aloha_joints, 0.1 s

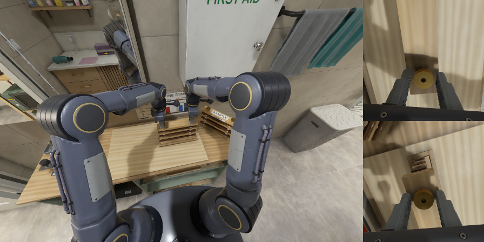R joints -26 33 -23 90 -9 62 -69, 499 -168 205, 0 0 -100, -99 17 0, 36. L joints -32 44 -6 79 -15 67 115, 497 2 205, 0 0 -100, -99 17 0, 36. Torso joints 512. Base. Camera 49 -16 742, 63 -13 -76, -20 -98 0
[-0.559, 0.775, -0.098, 1.384, -0.259, 1.164, 2.009, 0.33, -0.460, 0.581, -0.396, 1.564, -0.153, 1.077, -1.207, 0.33, 0.512, 0.000, 0.000, 0.000]

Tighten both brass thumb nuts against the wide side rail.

[-0.611, 0.781, -0.184, 1.386, -0.195, 1.152, 2.314, 0.33, -0.397, 0.569, -0.304, 1.563, -0.209, 1.086, -1.522, 0.33, 0.512, 0.000, 0.000, 0.000]
